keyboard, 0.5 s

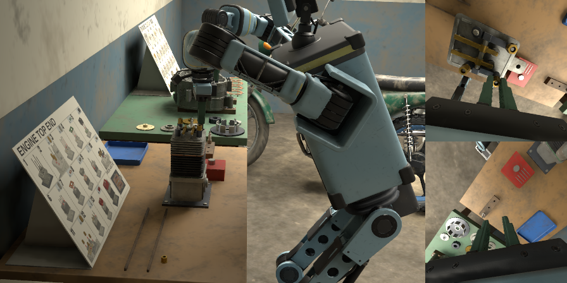R 14 444 2025, 0 100 0, -64 0 -77, 25. L -20 514 1738, 0 100 0, -12 0 99, 13. Base. Camera 760, 1 32 95, 100 -3 0

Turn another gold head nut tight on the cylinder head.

L> e63 x13
